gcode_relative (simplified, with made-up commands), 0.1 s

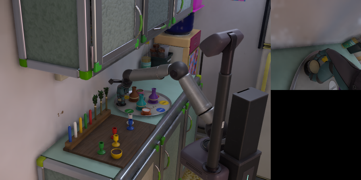R 720 131 34, 0 0 -100, 94 -34 0, 47, tips 15 14 124, 24 76 125, 7 76 125, -10 42 56, -22 41 51. Base. Camera -867 1236 976, 72 -55 -41, -60 -80 3

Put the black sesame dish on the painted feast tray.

G91 G1 X0.0 Y0.0 Z-0.7 A0.0 B0.0 C0.0 S34.1
M100 (thumb) 0.0 -5.1 0.5
M100 (index) 0.0 3.0 0.5
M100 (middle) 0.0 3.0 0.5
